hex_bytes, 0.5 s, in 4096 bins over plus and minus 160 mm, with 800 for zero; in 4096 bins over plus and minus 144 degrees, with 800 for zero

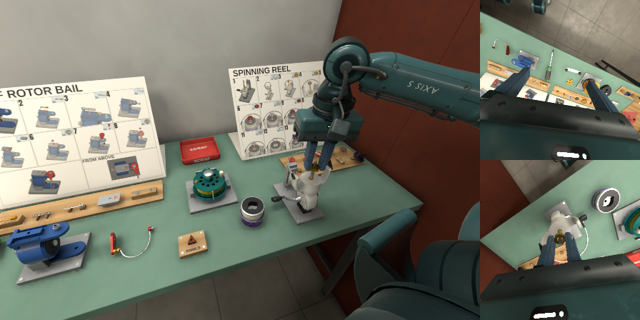R 165 285 348, 0 100 0, -100 0 -1, 20. L -489 86 43, 0 100 0, -88 0 -48, 110. Base. Head -29 38. Camera 440, 0 62 79, 100 0 0

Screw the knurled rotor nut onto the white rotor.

7FD7FE9417FA8017FEE3D800800800800800800000800800800800800
